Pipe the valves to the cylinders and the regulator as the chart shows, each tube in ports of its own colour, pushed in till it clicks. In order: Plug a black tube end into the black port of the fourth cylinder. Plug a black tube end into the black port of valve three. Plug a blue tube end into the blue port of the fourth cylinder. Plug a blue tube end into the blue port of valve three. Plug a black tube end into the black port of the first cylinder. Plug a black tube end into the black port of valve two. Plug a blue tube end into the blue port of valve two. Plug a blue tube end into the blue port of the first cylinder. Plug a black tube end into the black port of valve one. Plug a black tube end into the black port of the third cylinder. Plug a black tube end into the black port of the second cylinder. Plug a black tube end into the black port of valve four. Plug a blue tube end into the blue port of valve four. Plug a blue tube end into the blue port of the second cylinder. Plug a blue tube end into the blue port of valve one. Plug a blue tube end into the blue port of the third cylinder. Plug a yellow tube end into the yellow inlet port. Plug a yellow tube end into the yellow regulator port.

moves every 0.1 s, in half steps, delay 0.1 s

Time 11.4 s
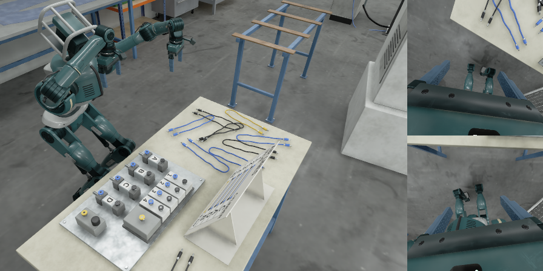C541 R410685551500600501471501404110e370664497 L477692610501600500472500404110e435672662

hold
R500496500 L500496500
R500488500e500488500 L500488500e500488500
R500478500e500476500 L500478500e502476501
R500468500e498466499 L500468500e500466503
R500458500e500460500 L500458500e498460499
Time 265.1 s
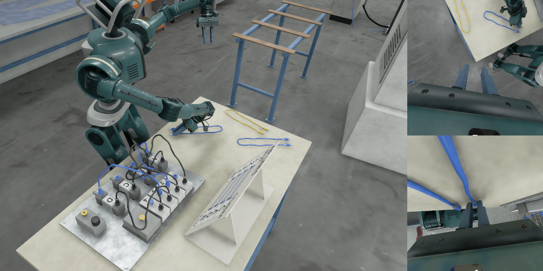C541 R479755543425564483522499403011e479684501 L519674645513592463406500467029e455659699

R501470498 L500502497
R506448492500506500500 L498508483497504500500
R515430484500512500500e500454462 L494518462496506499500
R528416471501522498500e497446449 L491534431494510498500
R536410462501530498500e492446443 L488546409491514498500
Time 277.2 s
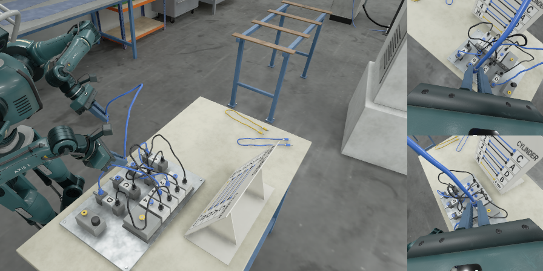C541 R451674414553575540561499421011e356654363 L423676473564577498496500400011e391629549

L500500500
hold
hold
L500500500
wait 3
R506518505 L507518501
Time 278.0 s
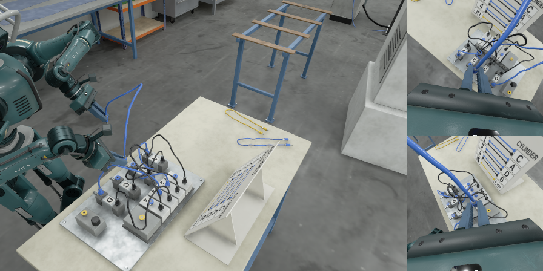C541 R451674414553575540561499421011e356654363 L423676473564577498496500400011e391629549

R514540508503500500500 L514540501498500499500
R523570516504500498500 L526568503
R531592519504500495500 L533588503500500497500
R535602523504500495500 L536600503e516548492
R537606524504500495500 L537604502500498497500e515548491
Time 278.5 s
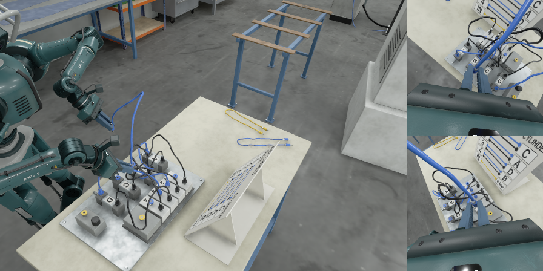C541 R456690418554573542561500421011e359658364 L429693473565576498496500400011e395639548

R538612526504498495500 L539608503498498496500e514556488
R537614524504498495500 L539610503498500496500
R533608523502500497500e541524522 L536606503500500497500
R526594518 L529592502
R517564511 L517564501
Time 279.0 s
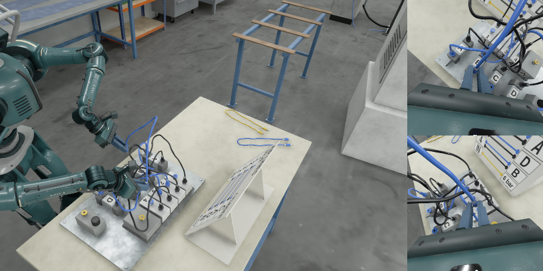C541 R465719424556570545562500422011e369664369 L439721474567574498498500400011e398655545

R508540506 L508538499
R505514504 L504514498
hold
hold
R499500502501500498500
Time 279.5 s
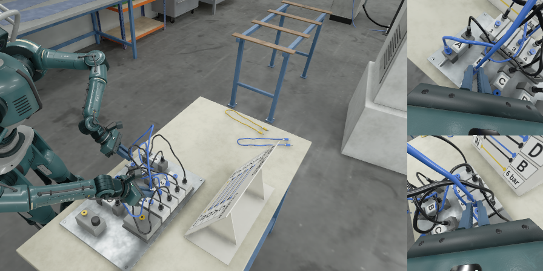C541 R467727425556570544562500422011e371666371 L441728474567574498498500400011e398659544

hold
hold
hold
hold
hold
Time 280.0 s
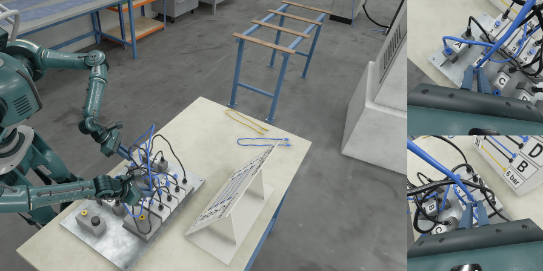C541 R467727425557569545562500422011e371666370 L441728474567574498498500400011e398659544

hold
hold
hold
R502500501
hold
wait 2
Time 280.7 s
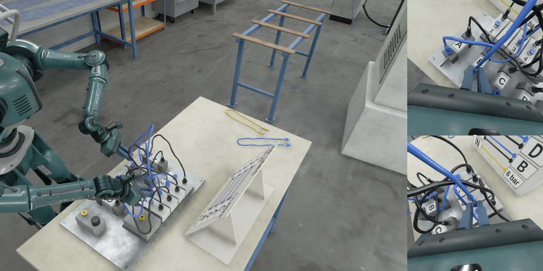C541 R467727425557569545562500422011e371666370 L441728474567574498498500400011e398659544

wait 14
R498506499 L502502501
R497514498 L503506502
R495522493499500502500 L503512502501500498500
R493528492 L503516502
R495528496 L503518502
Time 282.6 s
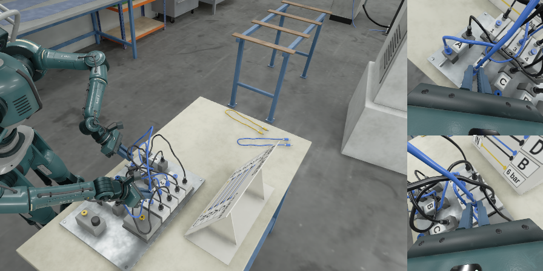C541 R466730424556570544562500422011e371668370 L442730474568574499498500400011e398660544

R498524499 L502518501
R500518500 L500516500
R500512500 L500512500
L500508500500500500500
hold
